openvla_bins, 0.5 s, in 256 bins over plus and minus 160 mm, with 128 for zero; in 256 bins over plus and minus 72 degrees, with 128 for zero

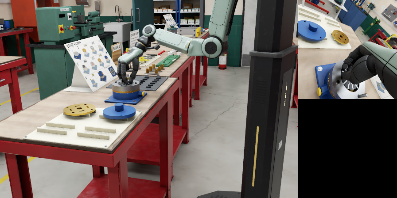R -102 -94 1605, -5 96 26, -89 8 -46, 6, tips 20 44 149, 31 69 150, 8 69 150, -13 52 67. Base. Camera 490, -2 -95 -30

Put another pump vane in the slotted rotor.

134 93 135 129 140 132 58 128 123 128 128 133 128 128 133 128 128 126 135 128 128 128
